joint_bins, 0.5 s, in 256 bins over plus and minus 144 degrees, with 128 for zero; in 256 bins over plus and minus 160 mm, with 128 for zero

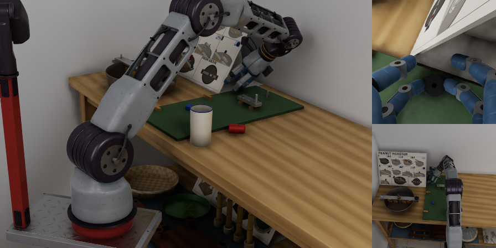R joints 35 39 73 40 82 -26, 921 -223 40, 24 62 -75, 94 -35 1, 42, tips 18 -29 146, 18 29 147, -18 20 146, -18 -20 146. Torso joints 173. Camera -901 -531 656, 89 23 -38, 26 -97 2

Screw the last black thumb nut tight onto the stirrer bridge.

134 119 138 131 119 137 84 128 128 128 128 128 128 128 128 128 128 128 128 128
